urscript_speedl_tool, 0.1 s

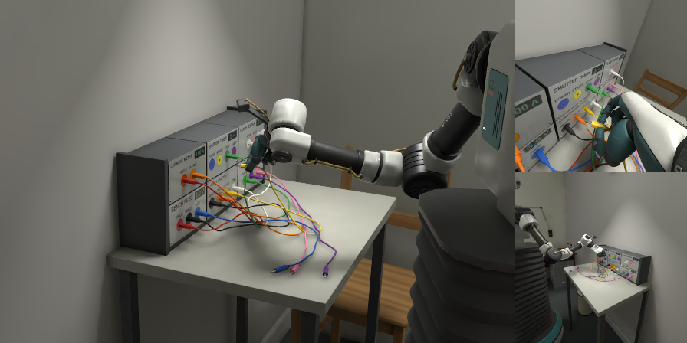R -12 471 1507, -43 89 13, 11 -9 99, 0, tips 18 35 106, 20 56 109, 6 45 62, -10 43 55, -22 42 51. Base. Camera 621, 1 30 95, 100 -2 0

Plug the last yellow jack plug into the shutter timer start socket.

speedl(in_tool([0.075, 0.105, 0.033, -0.35, -0.07, 0.43]), a=5)
rq_move(255)
set_thumb([0.002, 0.021, -0.011])
set_index([0.000, -0.015, -0.014])
set_middle([0.000, 0.000, 0.000])
set_ring([0.000, 0.000, 0.000])
set_little([0.000, 0.000, 0.000])
set_base([0.000, 0.000, 0.00])
